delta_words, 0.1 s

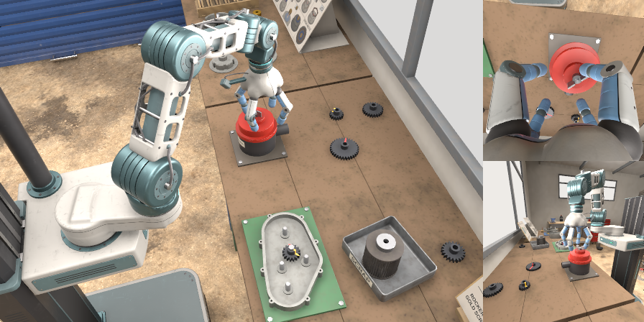R -5 881 971, 0 100 -1, 48 1 88, 85, tips 0 -52 157, 52 0 158, 0 52 157, -52 0 157. Camera 1024, -6 74 67, 100 7 0

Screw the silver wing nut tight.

R away 1 tipaway 0 open 1t500500500i503500500m500500500r500500500
